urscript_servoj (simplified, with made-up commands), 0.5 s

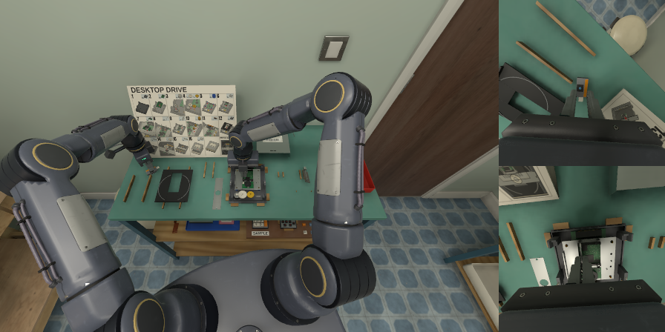R joints 2 51 17 96 -46 49 -120, 486 -112 37, -1 0 -100, -25 -97 0, 2. L joints 10 60 10 61 -33 62 -59, 621 254 39, 0 1 -100, 94 34 0, 19. Torso joints 541. Base. Head -15 54. Camera 45 -18 725, 56 -15 -82, -26 -97 0
right: servoj([0.0267, 0.8926, 0.2974, 1.6800, -0.8040, 0.8473, -2.0896])
right: rq_move(251)
left: servoj([0.1736, 1.0512, 0.1726, 1.0623, -0.5807, 1.0759, -1.0225])
left: rq_move(210)
set_torso([0.541])
set_base([0.000, 0.000, 0.0000])
set_head([-0.2587, 0.9503])

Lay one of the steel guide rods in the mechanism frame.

right: servoj([0.0259, 0.9113, 0.2877, 1.6781, -0.8162, 0.8293, -2.0814])
right: rq_move(254)
set_base([0.000, 0.000, -0.0002])
